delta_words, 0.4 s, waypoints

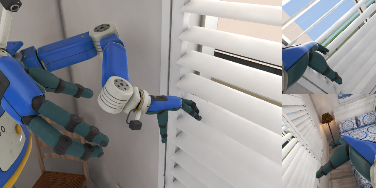R -74 180 288, 78 54 30, 29 11 -95, 96, tips 15 -12 123, 21 106 124, 4 106 125. L 107 402 567, 43 90 10, -84 43 -34, 96, tips 15 12 123, 21 -106 124, 4 -106 125. Camera 1772, -1 46 89, 100 2 0

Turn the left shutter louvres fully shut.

R away 1 tipaway 0 L right 30 down 13 near 2 tipaway 4 cw 3 tipright 1t500500500
